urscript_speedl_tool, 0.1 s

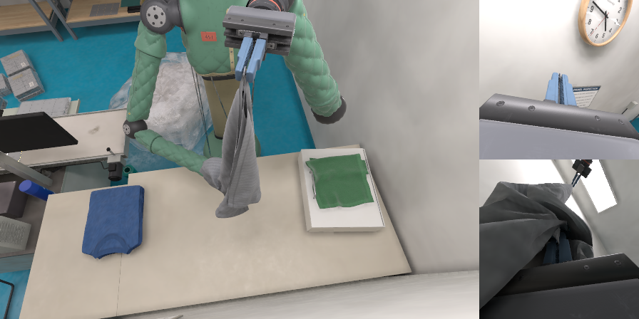R -113 832 382, 17 -89 -42, -49 -45 75, 3. L 2 266 285, -24 0 -97, -97 0 24, 5. Base. Camera 1313, -3 89 46, 100 3 0

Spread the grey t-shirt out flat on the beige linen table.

speedl(in_tool([-0.025, 0.051, 0.047, 0.35, -0.26, 0.53]), a=5) # right
rq_move(255) # right
speedl(in_tool([-0.102, -0.080, 0.071, -0.05, -0.01, 0.00]), a=5) # left
rq_move(239) # left
set_base([0.000, 0.000, 0.00])
